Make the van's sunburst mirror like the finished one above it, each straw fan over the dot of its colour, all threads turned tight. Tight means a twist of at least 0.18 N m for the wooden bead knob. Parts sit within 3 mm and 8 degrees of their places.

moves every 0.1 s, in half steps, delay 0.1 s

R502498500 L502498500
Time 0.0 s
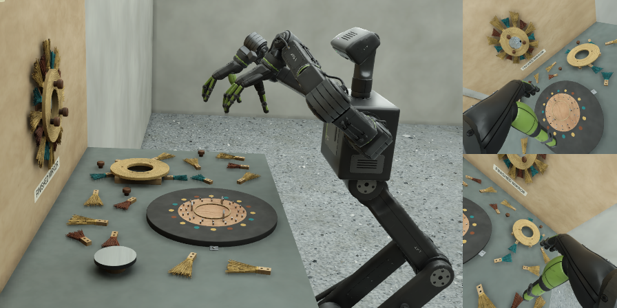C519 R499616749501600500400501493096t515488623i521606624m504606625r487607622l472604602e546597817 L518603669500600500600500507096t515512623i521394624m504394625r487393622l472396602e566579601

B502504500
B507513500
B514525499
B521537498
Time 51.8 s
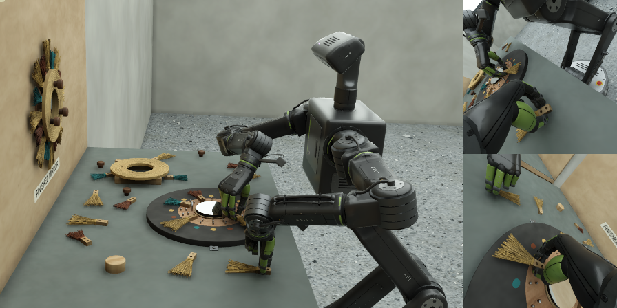C519 R515678642500600500434501425011t514533624i523559625m506560625r490543556l478541551e509649732 L532683577499600501486500401020t514470624i523436625m507435625r490460566l479461559e594616530

R500510502
hold
R502500502
hold
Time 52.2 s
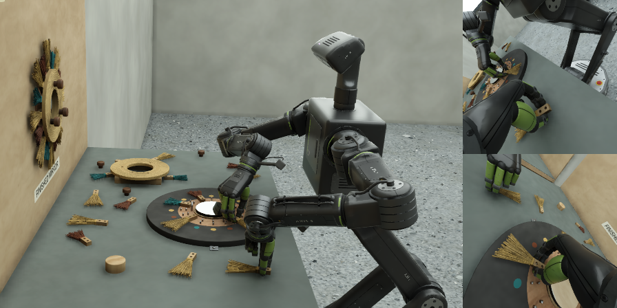C519 R514680642500600500434501425011t514533624i523559625m506560625r490543556l478541551e510650733 L532683577499600501486500401020t514470624i523436625m507435625r490460566l479461559e594616530

hold
Rt501510497i499495498m500495498 Lt501495500i500505500m500505500
Rt500502500i500499500m500499500
Rt500498500i500502500m500502500 Li500505500m500505500
Rt500496500i500504500m500504500 Lt500499500i500501500m500501500
Lt501492498i500503499m500503498r500500499l500500499
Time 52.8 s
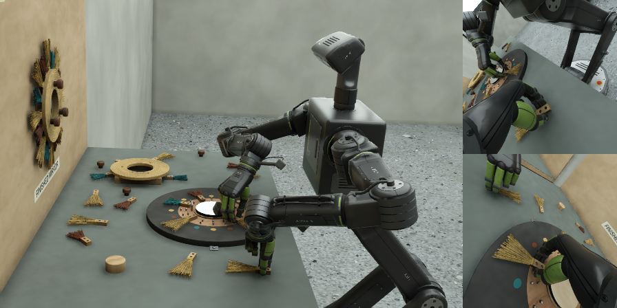C519 R514680642500600500434501425015t514531624i523561625m506562625r490543556l478541551e510650733 L532683577499600501486500401014t515468625i524440626m507439626r490460566l479461559e594616530

Ri500502500 Lt502485495i499506498m499506497r500500497l500500497
Lt502482494i499508497m499508496l501500497
Ri500499500 Lr500500497
R502494502 L500494502i498509497m500509497r500500497l501499497
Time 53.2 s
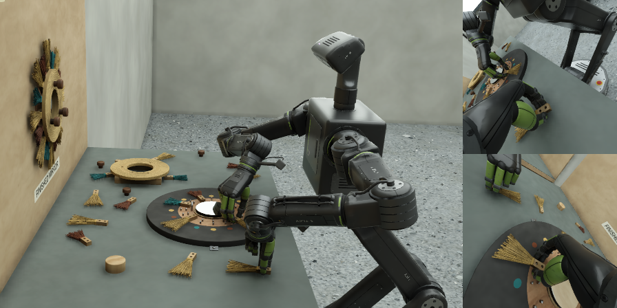C519 R514680642501600500434501425019t514529624i523563625m506564625r490543556l478541551e510650733 L532683577499600501486500401011t515466624i524440625m506440625r490460563l479461557e594616530

R502482502e493484495 L500482502
R501462506i500501500r500498502l500499502 L501462506500502500500r500500497
R496440516t501500500r500498506l501498505 L500440514500508500500i499509497r500500497l500500498
R490434533r500500505l500499504 L496428528500516500500
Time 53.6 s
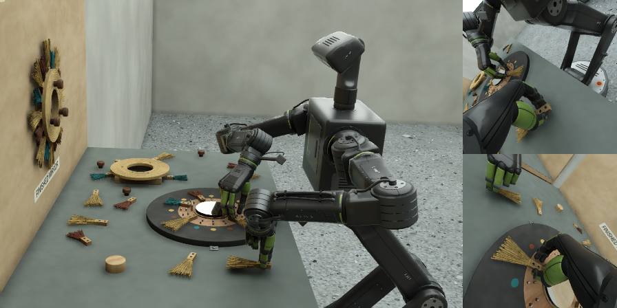C519 R514673644500600500434500425019t514529624i523563625m506564625r490541558l478540553e508645733 L532676578499600501483501401011t515466624i523440625m507440626r490460560l479460554e594616530

R480450558i501501500r500499503l500499503 L489434551498530500500
R471474581r500500502l500500502 L485450573498544498500m499508496r499499498l500499498
R461490602r500500502 L480474590500556498500e378518508
R455496613r500500502l501500502 L479492600500562500500e360518524
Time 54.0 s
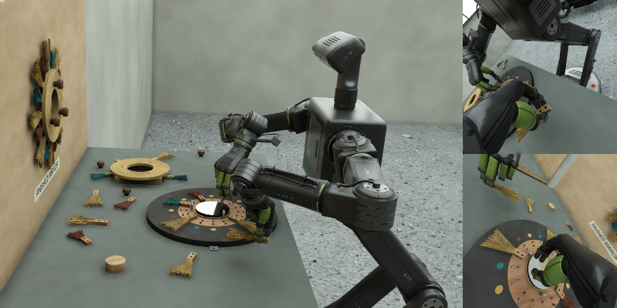C519 R508666660500600500434500425020t515529624i524564625m506564625r490541562l478540556e512640750 L529666592500600500454500411011t515466624i524440625m506440625r490459557l479459552e576619530

R457498617r500500502 L479500604500564500500e352518541
R459500618r500500502l500500502 L479500604500564500500r500498499l500499499e351514558
R457498617r500500502l500500502 L479498604502564500500
R457498617 L481498604500566500500
